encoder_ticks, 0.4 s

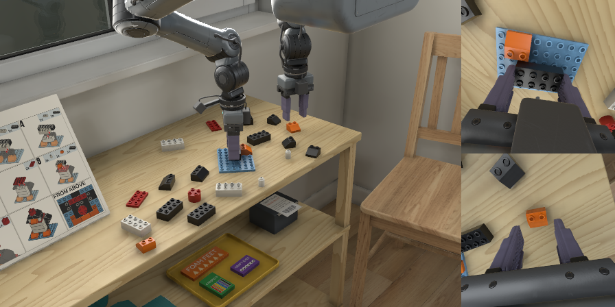R joints 74 48 -124 111 -49 -25 -11, 319 -255 55, 0 0 -100, -36 -93 0, 46. L joints 66 6 -115 89 -63 -23 41, 324 3 38, 0 2 -100, -74 67 1, 62. Torso joints 498. Base. Camera -604 937 719, 63 -62 -47, -72 -70 -3
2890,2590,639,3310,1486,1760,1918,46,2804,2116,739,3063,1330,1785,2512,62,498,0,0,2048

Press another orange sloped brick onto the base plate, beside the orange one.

2861,2563,622,3256,1533,1764,1892,46,2795,2108,736,3047,1336,1782,2511,52,497,0,0,2048
